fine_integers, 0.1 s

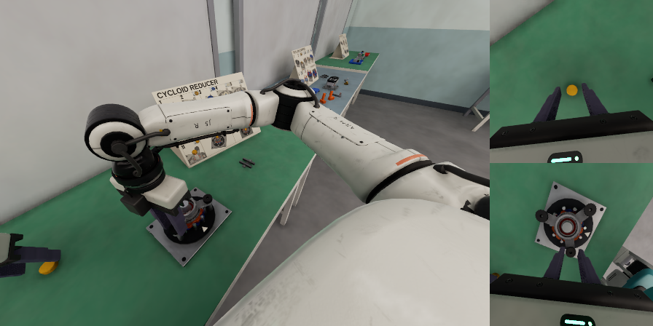R 390 -25 91, 0 0 -100, -84 -54 0, 33. L 524 266 41, 34 -5 -94, -16 -99 0, 53. Base. Camera 138 -50 466, 60 -44 -67, -59 -81 0
38997,-2478,9068,27538,-15057,-33,3336,52441,26647,4056,30589,-2522,5441,5308,0,0,0

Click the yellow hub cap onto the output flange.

39611,-3785,11768,27936,-14031,357,3336,52446,26652,2857,30560,-2362,5361,5308,-16,1,2
